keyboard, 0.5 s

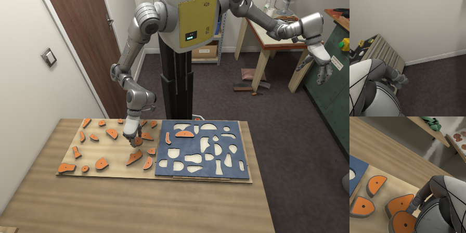R -237 780 519, 0 100 0, -34 0 -94, 29, tips 13 19 134, 16 79 135, 7 48 68, -11 46 61. L 622 575 731, 0 100 0, -51 0 86, 104, tips 9 10 133, 25 -112 135, 6 -113 135, -11 -113 131. Base. Camera 1737, -4 75 65, 100 6 0

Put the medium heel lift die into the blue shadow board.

R> d93 s54 q6 x15
